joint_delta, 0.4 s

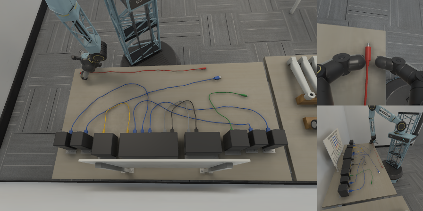R joints 56 57 -4 131 61 -43 93, 156 -513 28, -42 -53 -74, -84 53 10, 15, tips 0 -20 157, 30 125 157, 0 18 160, -30 125 156. Torso joints 569. Base. Camera 992 -383 976, -36 14 -92, 53 85 -7

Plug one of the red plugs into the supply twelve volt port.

R506528500482489496512501t500501500i500500500m500500500r500501500 B500500500
